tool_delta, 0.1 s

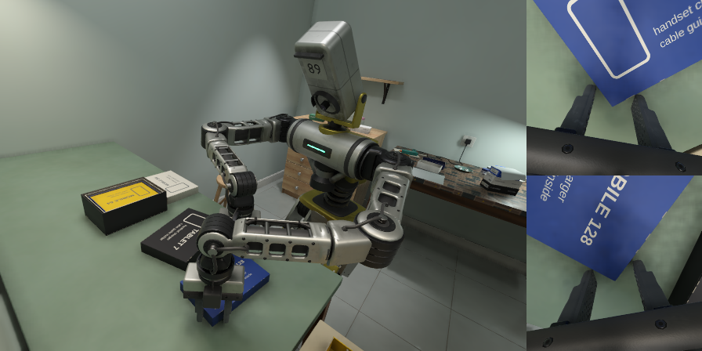R -19 496 567, 0 100 0, -100 0 -4, 44. L -49 497 361, 0 100 1, 100 0 4, 44. Base. Camera 526, 5 41 91, 99 -11 0

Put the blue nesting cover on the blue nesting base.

R501500500 L501500500500500500500 B500500500
